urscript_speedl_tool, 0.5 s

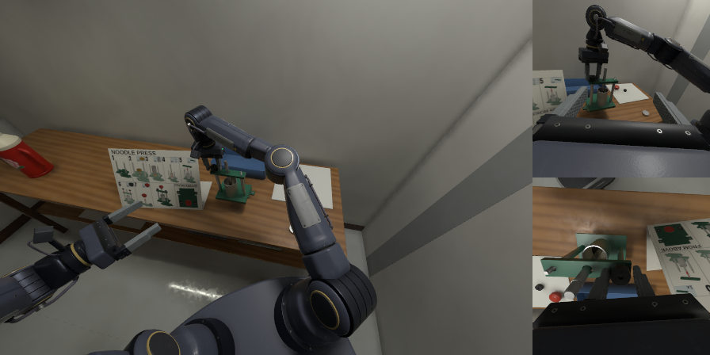R -219 525 529, 0 100 0, -100 0 7, 38. L -319 417 237, 66 7 75, 75 -12 -65, 110. Base. Camera 788, 0 74 67, 100 0 0

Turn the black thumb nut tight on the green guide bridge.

speedl(in_tool([-0.002, -0.001, 0.000, 0.01, 0.00, 0.23]), a=5) # right
rq_move(215) # right
speedl(in_tool([0.000, 0.000, 0.000, 0.00, 0.00, 0.00]), a=5) # left
rq_move(0) # left
set_base([0.000, 0.000, 0.000])
